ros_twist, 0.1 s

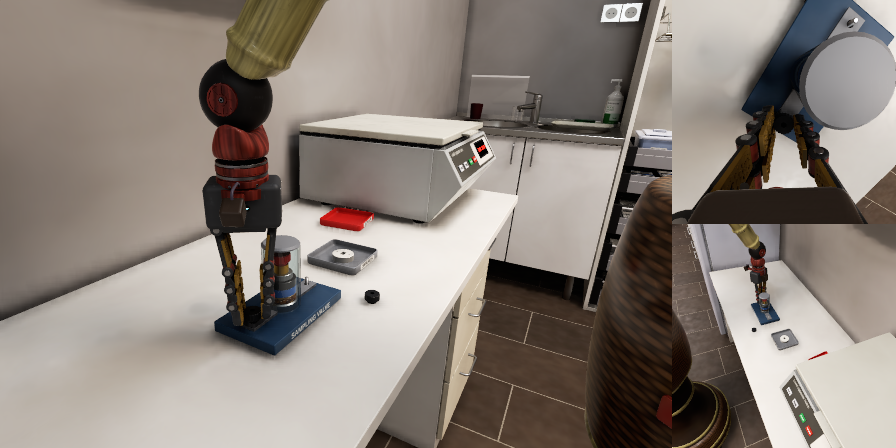R 512 -383 805, -2 -3 -100, -95 31 2, 23. Base. Camera 620 134 1112, -39 -86 -34, -91 40 2

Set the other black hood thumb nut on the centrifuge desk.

twist: {linear: {x: 0.000, y: 0.000, z: 0.000}, angular: {x: 0.04, y: 0.05, z: 2.24}}
gripper: {position: 0.018}
cmd_vel: {linear: {x: 0.000, y: 0.000}, angular: {z: 0.00}}
